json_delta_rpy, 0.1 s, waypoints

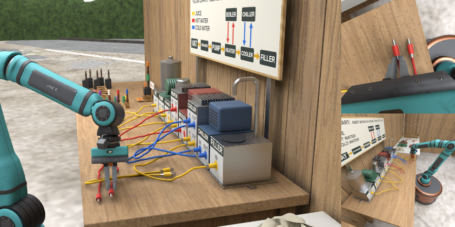R 354 -314 31, -6 -29 -95, -98 18 0, 8. Base. Camera 180 -1419 536, 31 92 -24, 95 -32 -1

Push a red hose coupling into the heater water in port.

{"arm": {"position": {"x": -0.1, "y": 7.1, "z": 87.0}, "rotation": {"roll": -0.5, "pitch": -0.1, "yaw": 8.0}, "grip": 0.00}, "base": {"forward": -0.2, "left": 0.0, "turn_left": 0.0}}
